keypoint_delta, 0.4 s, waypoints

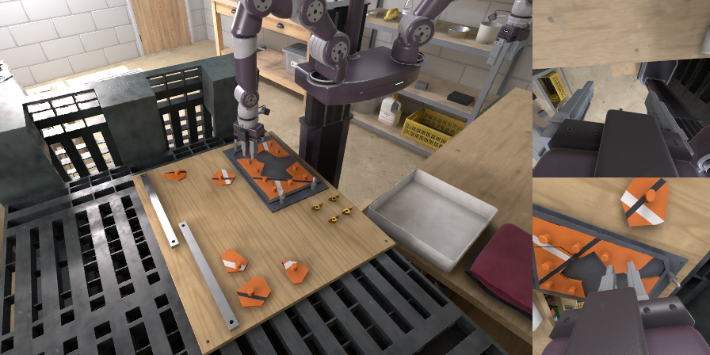R -67 679 925, 0 100 0, -87 0 50, 23. L 894 466 1228, 0 100 0, -89 0 -45, 94. Base. Camera 1672, -1 65 76, 100 1 0

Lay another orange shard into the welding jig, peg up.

R503498486501499498501499498 L500500500499499500499500500 B500500500
